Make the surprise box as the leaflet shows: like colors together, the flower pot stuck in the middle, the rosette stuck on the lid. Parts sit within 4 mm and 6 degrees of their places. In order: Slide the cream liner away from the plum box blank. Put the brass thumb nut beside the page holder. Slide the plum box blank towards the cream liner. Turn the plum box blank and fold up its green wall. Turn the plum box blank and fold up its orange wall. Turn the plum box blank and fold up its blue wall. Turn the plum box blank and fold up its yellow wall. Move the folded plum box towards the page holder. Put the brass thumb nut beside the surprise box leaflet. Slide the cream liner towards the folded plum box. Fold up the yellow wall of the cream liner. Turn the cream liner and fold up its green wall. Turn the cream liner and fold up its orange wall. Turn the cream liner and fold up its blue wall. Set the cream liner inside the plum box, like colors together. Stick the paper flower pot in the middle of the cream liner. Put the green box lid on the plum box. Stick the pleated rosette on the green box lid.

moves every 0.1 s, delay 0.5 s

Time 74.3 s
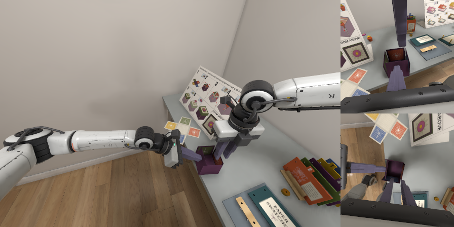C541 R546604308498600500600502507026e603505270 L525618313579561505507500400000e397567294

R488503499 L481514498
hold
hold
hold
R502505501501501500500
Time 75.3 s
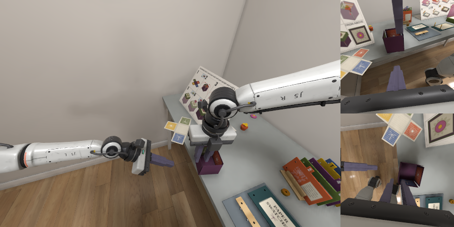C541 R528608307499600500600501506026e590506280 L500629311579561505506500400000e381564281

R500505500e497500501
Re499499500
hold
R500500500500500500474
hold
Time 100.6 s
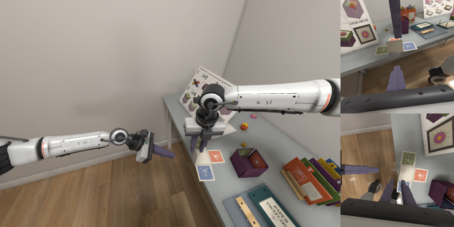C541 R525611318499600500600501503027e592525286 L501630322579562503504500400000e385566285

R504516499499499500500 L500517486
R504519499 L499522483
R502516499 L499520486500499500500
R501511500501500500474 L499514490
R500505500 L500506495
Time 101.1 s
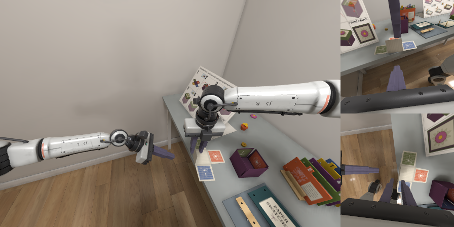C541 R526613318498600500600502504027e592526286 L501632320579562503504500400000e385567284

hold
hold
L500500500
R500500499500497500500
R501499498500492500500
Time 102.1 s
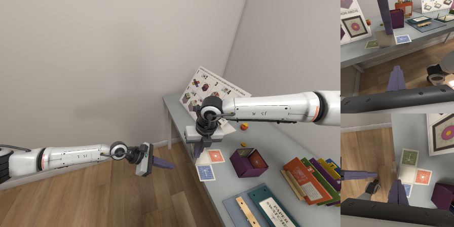C541 R527620317498600500599502510000e593530286 L501641314579562503504500400000e385570282

R508500494500472500500e506497496
R508500495500472500500
R509500497500472500500
R510500498500472500500
R510500499500472500500
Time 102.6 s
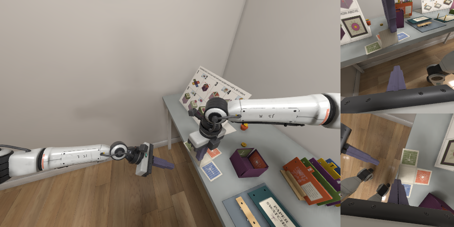C541 R530620314499600499584502554000e597531284 L501641314579562503504500400000e385570282

R510500500500472500500
R509500501500472500500
R509501502500474500500
R508501502500476500500
R506500502500482499500
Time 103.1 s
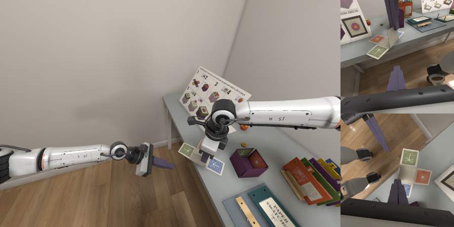C541 R535620312499600499545502590000e601531281 L501641314579562503504500400000e385570282

R504500501500489499500
R501500501500495500500
hold
R500500500
hold
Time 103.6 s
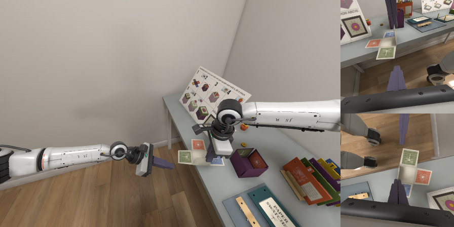C541 R540620313500600498500502600000e603531279 L501641314579562503504500400000e385570282

L502500500
L509499500
L516499501e510500511
Re499497500 L520500501501500500500e514501513
L519499501e513502511
L510493500e506499506
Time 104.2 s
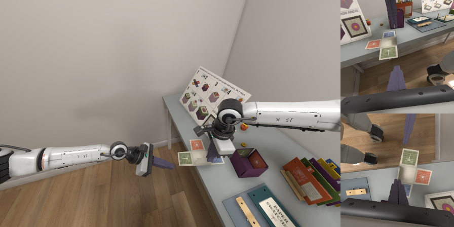C541 R540620313500600498496502600000e603532279 L502641314579562503505500400000e385571282

L502486500e498494502
L500481500e496490502
L503478500
L508478501
L512479501
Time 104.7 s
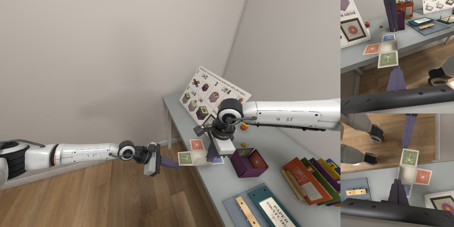C541 R540620313500600498496502600000e603531279 L510639314579562504504500400000e391571287

L516482500
L519486501
L521491503
L522494506
L521498507
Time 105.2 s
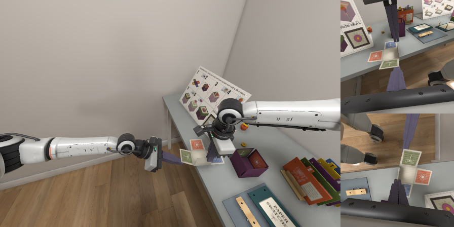C541 R540620313500600498496502600000e603531279 L512628315579562504505501400000e390566290

L520501506
L519505505
L519508506
L516508507
L512507509e513501506
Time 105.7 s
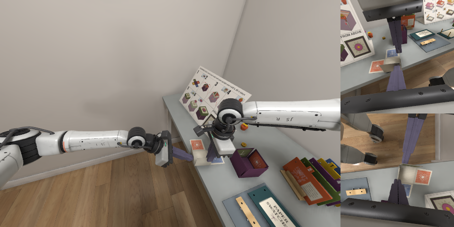C541 R540620313500600498496502600000e603531279 L524623317579562504504500400000e399567296

L510507509
R500500500500500500518 L510506508
L509506504
L506506501
L503504500
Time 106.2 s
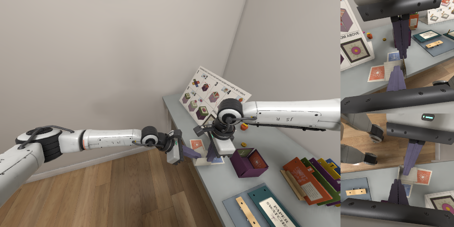C541 R540620313500600498496502600000e603531279 L533627320579562504504500400000e409570299

R500498500
R500490500
R500482500500501500508
R500478500500505500500 L500500500
R501478501500510500500
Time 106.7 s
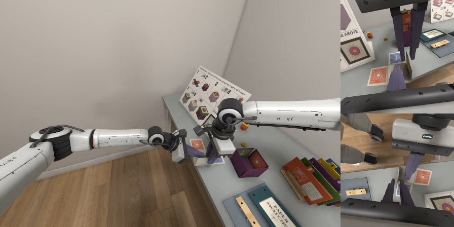C541 R540620313500600498496502600018e603531279 L537629322579562504504500400000e413571300

R502484502500519500500
R502492503500527500500
R502497504500530500500e500494499
R502499504500531500500
R502499503500531500500
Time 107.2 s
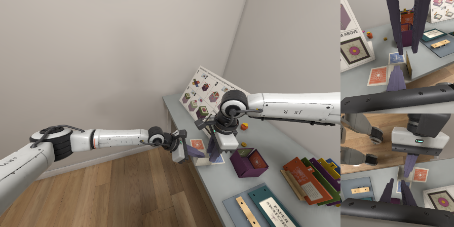C541 R540611313500600499504501600026e604526278 L537629322579562504504501400000e413571300

R503499503500531500500
R503499503500531500500
R503499503500531500500 L500499500
R503498503500531500500 L498493500
R502498504500530500500e499493499 L495487500
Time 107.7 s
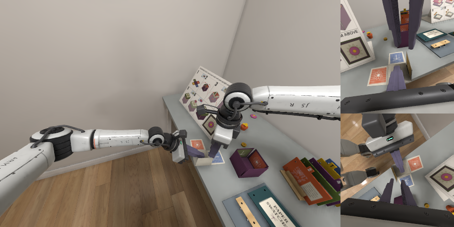C541 R542608315499600499556501583026e604524277 L537630322579562504504501400000e413571300

R502499504500529500500 L488485500
R502499503500527500500 L481486499
R502499502500521500500 L474489499
R500499501500513500500 L469494498
R492501500500506500500 L468501498
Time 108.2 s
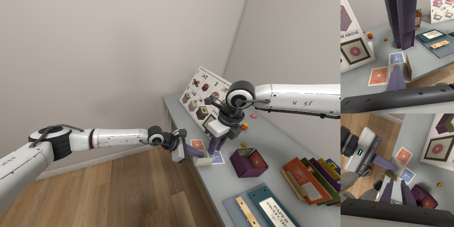C541 R543607317499600499595502532026e605523276 L535626322579562504505501400000e412570300

R481504499 L470507498
R469506499 L466510499
R462507498 L461511498
R466506498 L463513498
R476505499 L470515498
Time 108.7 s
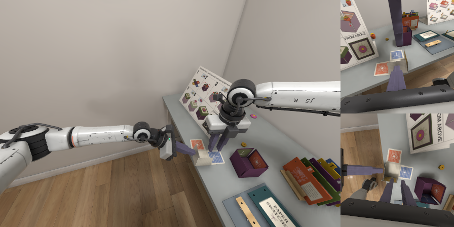C541 R543607318498600500600502505026e604522277 L521623322579562504505501400000e398566296

R488502500 L484510499
L495504500
hold
R501500500
R501501500
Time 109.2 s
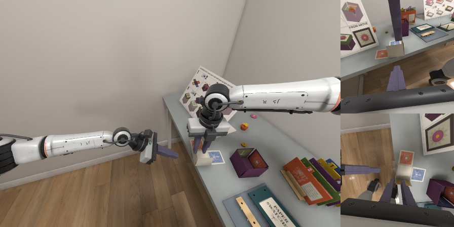C541 R526611317499600499600501505026e592523285 L503629321579561504505501400000e386566285

R502505500 L500505497
R503511500 L500510493
R503517500 L499517488499500500500
R503520499 L499522485
R502516500 L499519488
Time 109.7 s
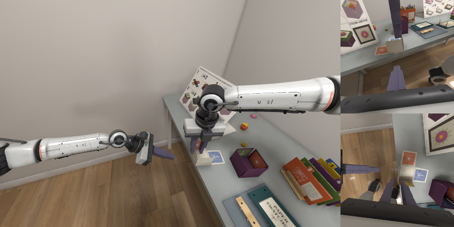C541 R525611317498600500600502505026e592523285 L501630321579562504505501400000e385567284

R500510500501501500474 L499513492
R500505500 L499507496
R500502499500500500500
R500500500
hold
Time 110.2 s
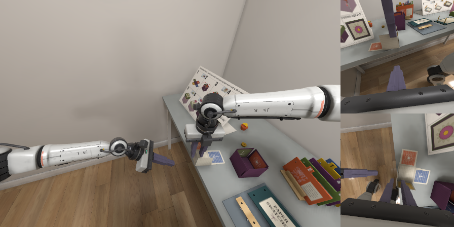C541 R527619317498600499600502505026e592528286 L501639315579562503504500400000e385570282

hold
hold
R501500499500497500500
R501499497500492500500e501496499
R502499496500485500500
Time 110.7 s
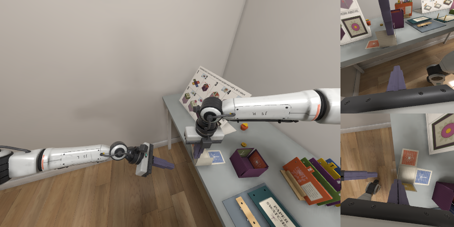C541 R527620317498600500600502504000e592528286 L501640314579562503504500400000e385571282

R504499494500479500500
R506500493500475500500
R507500494500473500500
R508500494500472500500
R509500495500472500500
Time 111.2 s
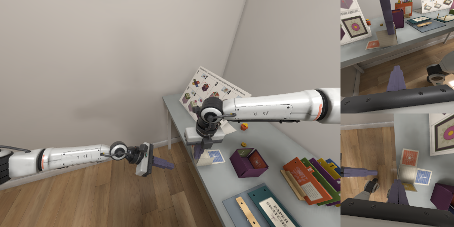C541 R527620316498600500599501517000e592528286 L501641314579562503504500400000e385571282

R510500496499472500500
R510500497499472500500
R510500499500472500500
R510500500500472500500e505497496
R510500500500472500500
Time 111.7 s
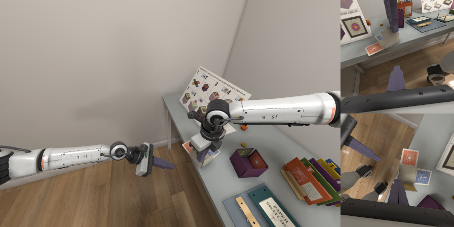C541 R531620312499600500578501563000e597528283 L501641314579562503504500400000e385571282

R509500501500473500500
R508500502500474500500
R508501503500476500500
R506501503500483500500
R504500502500489500500
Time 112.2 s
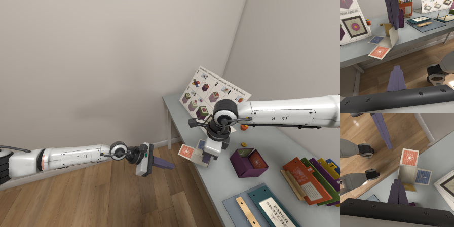C541 R537620312499600498535502594000e601528281 L501640314579562503504500400000e385571282

hold
hold
R500500500500500500500
hold
L501500500e501497503
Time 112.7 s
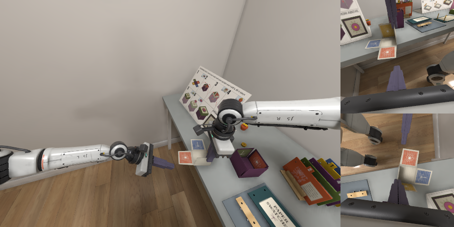C541 R540620313500600498497502600000e603529279 L501640314579562503504500400000e385571282

L509500500500501500500
L517499502
L521500501500501500500
L519498502
L511492501
L502486500
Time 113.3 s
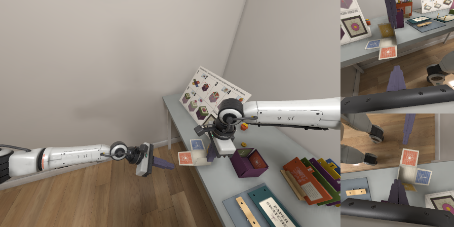C541 R540620313500600498496502600000e603529279 L502640314579561503504500400000e386570283

L499481500
L503478501
L508478500
L512479501
L516482501
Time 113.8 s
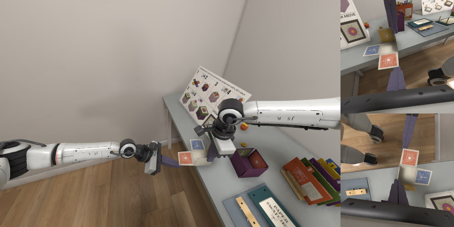C541 R540620313500600498496502600000e603529279 L510637314579562502503500400000e390571287

L519486501
L521491503
L522494505e518499513
L521498505
L520502505
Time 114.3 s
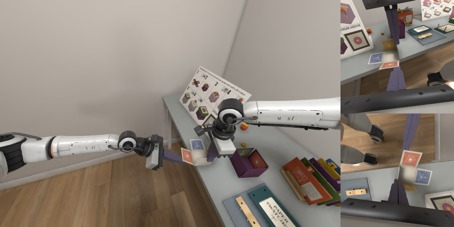C541 R540620313500600498496502600000e603529279 L514626315579562502503500400000e392567291

L520505505
L519507506
L516508508
L512508509
L510507509
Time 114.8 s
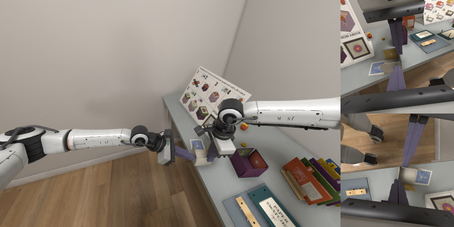C541 R540620313500600498496502600000e603529279 L526624317579562502503500400000e402567297

R500500499500500500518 L511506507
L510506504
R500500500 L506506502
hold
R500498500 L500501500
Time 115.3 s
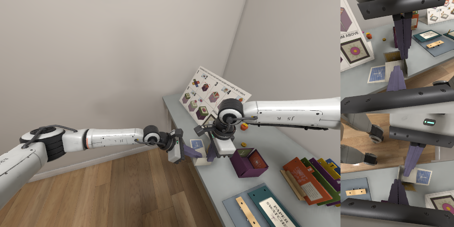C541 R540620313500600498496502600000e603529279 L534628321579562502503500400000e410571299

R500490500
R500482500500501500508
R501478501500505500500
R501478501500511500500
R502484502500519500500
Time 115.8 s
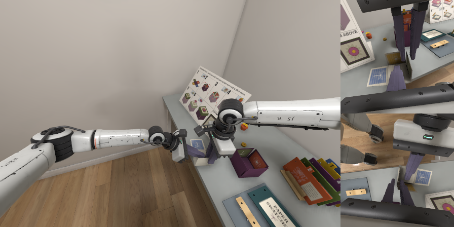C541 R540620313500600498496502600018e603529279 L537630322579561502503500400000e414572300

R502492503500527500500e500492498
R502497504500531500500
R502499503500531500500
R503499503500531500500
R503499504500531500500 L500499500
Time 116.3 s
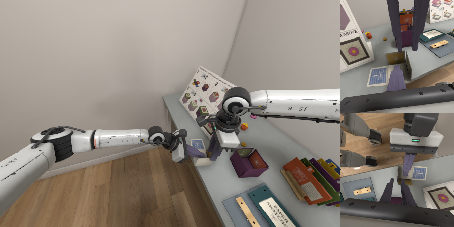C541 R541610313499600499513502599026e604524277 L537630322579561502503500400000e414572300

R503499504500531500500 L499494500
R503498503500531500500e499494499 L495488500
R503498503500531500500 L488485500
R502499503500531500500 L481485499
R503499503500529500500 L474489499
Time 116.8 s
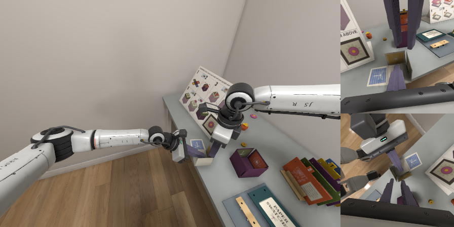C541 R542608315499600499567502575026e605523276 L537629322579561502503500400000e414572300

R502499503500527500500 L469494499
R502499502500521500500 L469501498
R500499502500513500500 L470507498
R492501501500506500500 L466509499
R482504499 L461510499
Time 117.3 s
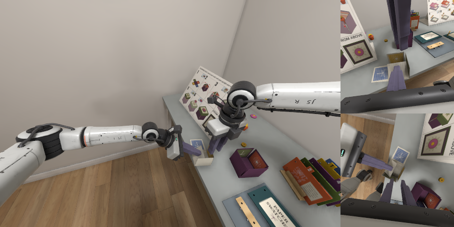C541 R544608317498600500597502526026e605521276 L529623322579562503503500400000e405568298

R469506499 L463514499
R461507499500500500500e471499519 L470516498
R466507498 L483510499e491499492
R477504499
R488502500
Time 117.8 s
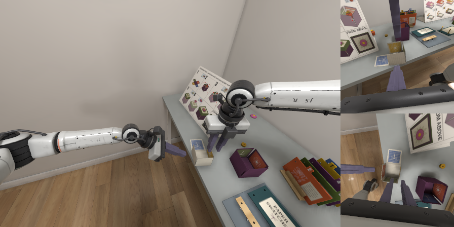C541 R541608317498600500600502503026e602520278 L510626321579561503503500400000e390567289

hold
R500500500
hold
L500501500
R501505500 L499505497
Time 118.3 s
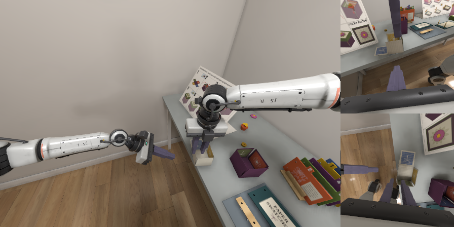C541 R526611317498600500600502503026e591520285 L502630321579561502503500400000e385567285

R502510500 L499510493
R502516499 L498517489
R501519499500499500500 L498522486500499500500
R500516500 L498520487
R500510500500500500474 L499513491
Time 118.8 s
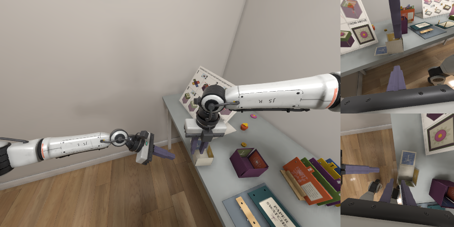C541 R526612317498600500600502503026e591521285 L502631321579561502503500400000e385567285

R500505500 L499506495
L500502499
hold
hold
hold
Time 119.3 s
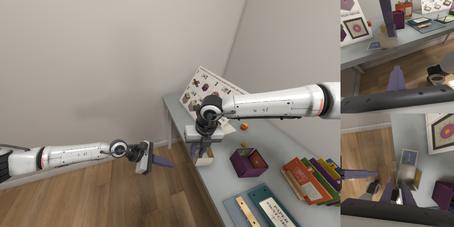C541 R526620317498600500600502504026e591525286 L501640314579561503504500400000e385571282

hold
R501499499500497500500
R502499497500492500500
R503499496500485500500
R504500494500479500500
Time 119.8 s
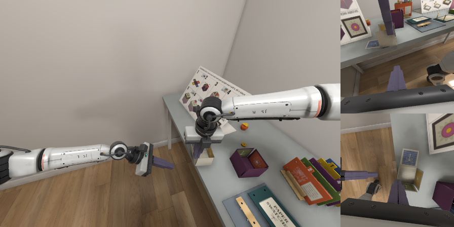C541 R526620317498600500600502504000e591525286 L501641314579561503504500400000e385571282

R506500493500475500500
R508500493500473500500
R509500494500472500500
R509500495500472500500e506499496
R509500496500472500500e506498496
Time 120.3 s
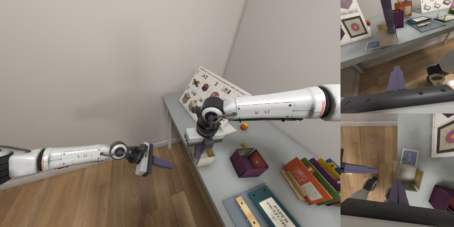C541 R527620315498600500597502525000e592526285 L501640314579561503504500400000e385571282

R509500497500472500500
R510500499500472500500
R510500500500472500500
R510500500500472500500
R510500501500472499500
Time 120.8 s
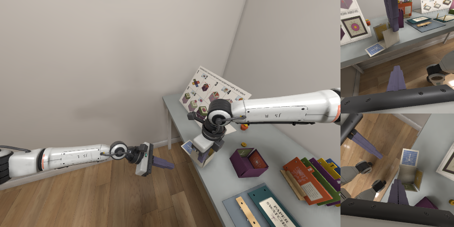C541 R532620312498600499571502570000e597526283 L501641314579561503504500400000e385571282

R509501502499473499500
R508501503499476500500
R506501502500483500500
R504500502500489500500
R502500501
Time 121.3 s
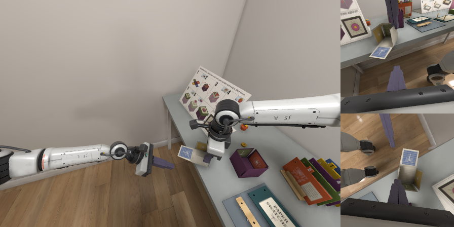C541 R538620312499600499525501597000e601527280 L501641314579561503504500400000e385571282

R501500501500499500500
R500500500
hold
L501500500
L509500500
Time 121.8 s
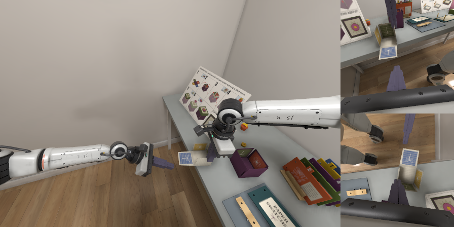C541 R541620313500600498496502600000e602528279 L501641314579561503504500400000e385571282

L518499501
L522499501
L520498501
L511493500
L502486500
L500481501
L503478500
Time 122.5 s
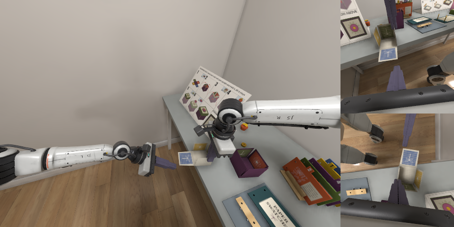C541 R540620313500600498496502600000e602528279 L506640314579561503504500400000e389572285

L508478500
L512479500e505491510
Re499497500 L516482501
L519486501
R500500500500499500500 L521490504
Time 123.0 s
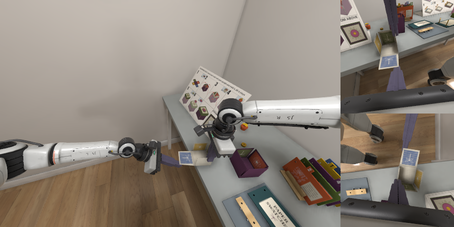C541 R541620313500600498496502600000e602528279 L510634315579562503504500400000e390569287

L521494505
L521498506
L520502506
L520505505
L519507506
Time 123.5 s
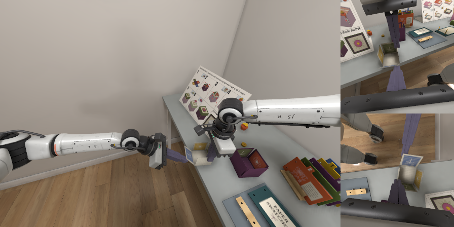C541 R541620313500600498496502600000e602527279 L518624315579562503504500400000e395567293

L516508508
L512508509
L510507508
R499500499500500500518 L511506507
L510506504
